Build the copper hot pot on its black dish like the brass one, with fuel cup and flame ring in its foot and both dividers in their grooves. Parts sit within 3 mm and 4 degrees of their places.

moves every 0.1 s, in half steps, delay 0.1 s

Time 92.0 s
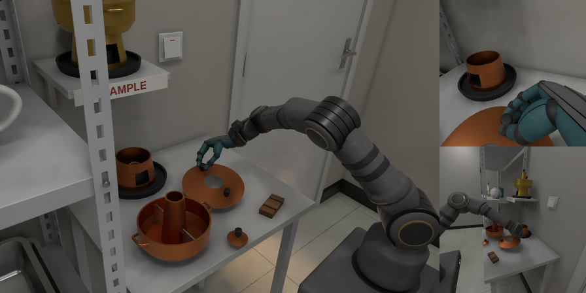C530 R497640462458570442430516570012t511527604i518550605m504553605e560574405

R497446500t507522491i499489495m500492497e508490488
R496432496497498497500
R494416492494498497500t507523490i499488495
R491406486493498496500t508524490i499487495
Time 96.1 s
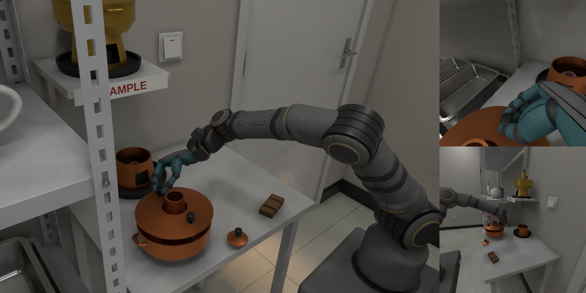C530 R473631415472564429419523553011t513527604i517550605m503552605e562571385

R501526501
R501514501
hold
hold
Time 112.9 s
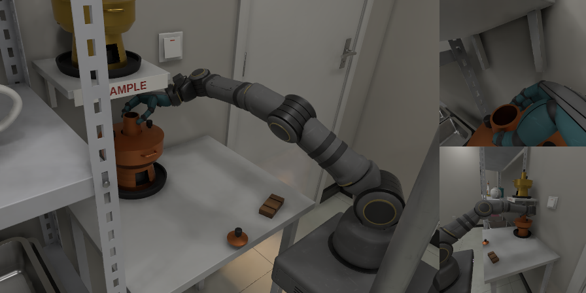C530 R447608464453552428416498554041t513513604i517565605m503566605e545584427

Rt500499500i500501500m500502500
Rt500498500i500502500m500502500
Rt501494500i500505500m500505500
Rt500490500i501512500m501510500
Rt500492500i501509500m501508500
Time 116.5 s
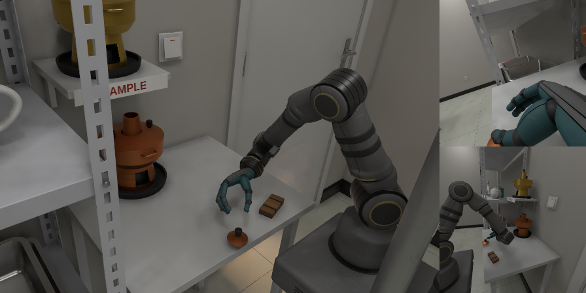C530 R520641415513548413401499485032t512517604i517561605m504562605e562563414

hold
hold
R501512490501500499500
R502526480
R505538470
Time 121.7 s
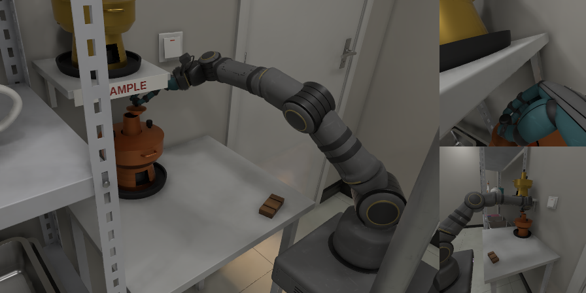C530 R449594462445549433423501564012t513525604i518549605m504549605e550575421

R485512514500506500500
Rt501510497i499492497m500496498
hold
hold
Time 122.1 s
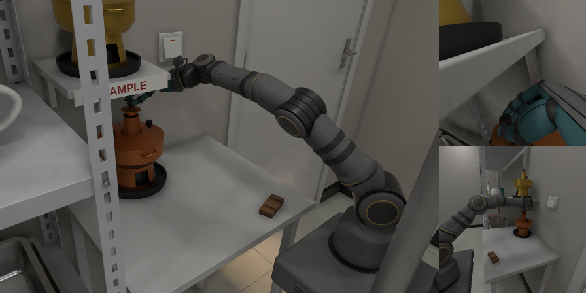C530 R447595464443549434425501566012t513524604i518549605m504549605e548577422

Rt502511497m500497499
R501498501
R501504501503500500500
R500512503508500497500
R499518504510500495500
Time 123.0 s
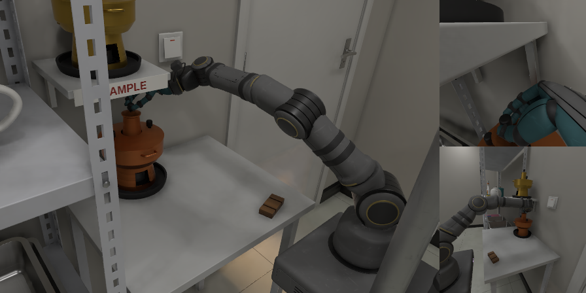C530 R447599465444554437425499566012t513524604i518549605m504549605e548578421

hold
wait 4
R503500500
hold
hold
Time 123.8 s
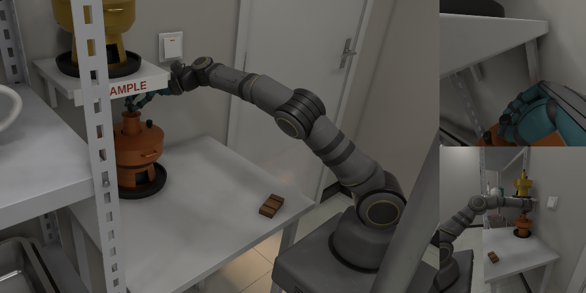C530 R447599464444555438425498566012t513524604i518549605m504549605e548577421

R501500501
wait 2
Rt500506499i500496499m500499500
Rt500501500i500500501m500499500
Rt500499500i500501500m500501500
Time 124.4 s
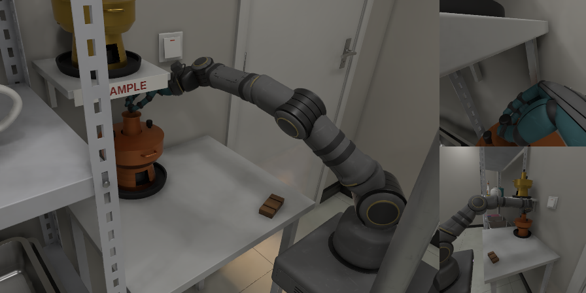C530 R447599464444555438425498566013t513524604i518549606m504549605e548577421

Rt500499500i500502500m500502500
Rt500498500i500502499m500503500
Rt500497500i500503500m500503500
Rt500492500i500511500m500511500
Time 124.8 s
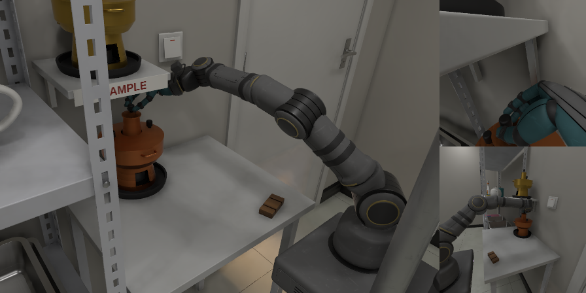C530 R447599464444555438425498566018t512521605i518552605m504552605e548577421

Rt500488500i500515500m500514500
Rt500491500i500513500m500513500
Rt500496500
hold
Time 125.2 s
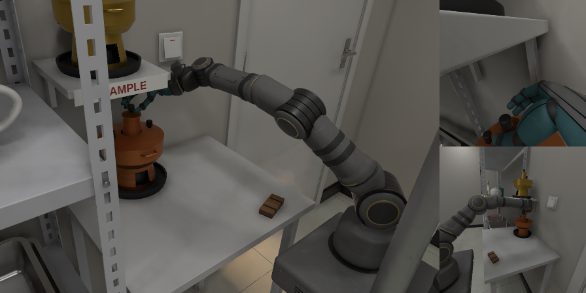C530 R447599464444555438425498566043t512511605i518567606m504567605e548577421

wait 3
R506492505
R514482515
R524468527
R533456538
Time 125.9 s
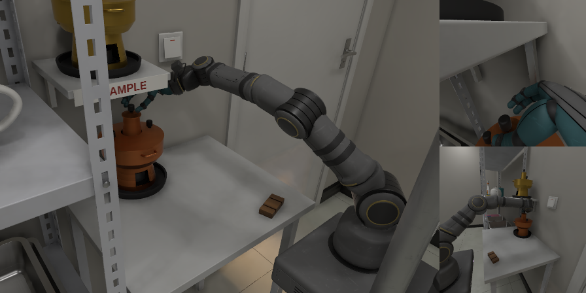C530 R448598466444555438425498566044t512511605i518567606m504568605e548577422

R541446545
R547440550
R545440549
R541446545
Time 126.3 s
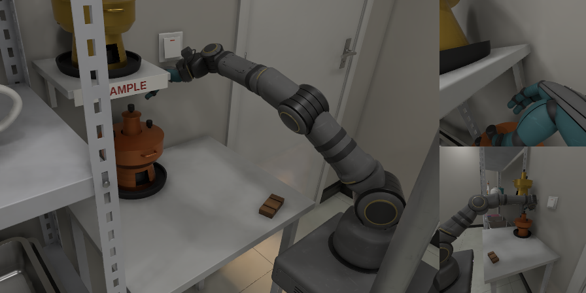C530 R455589473444555438425498566044t512511605i518567606m504568605e551576427

R529460534
R517478520
hold
hold
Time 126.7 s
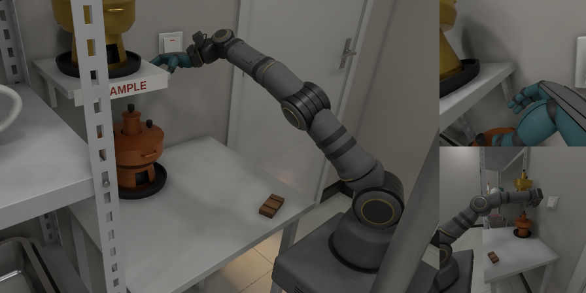C530 R459582478445555438425498566044t512511605i518567606m504568605e553577431

hold
hold
hold
hold
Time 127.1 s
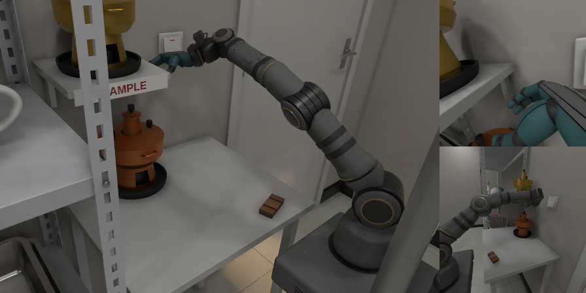C530 R459582478444555438425498566044t512511605i518567606m504568605e553577431

hold
hold
hold
hold
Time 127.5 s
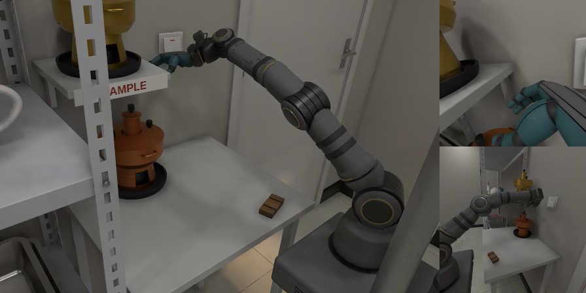C530 R459582478444555438425498566044t512511605i518567606m504568605e553577431

done
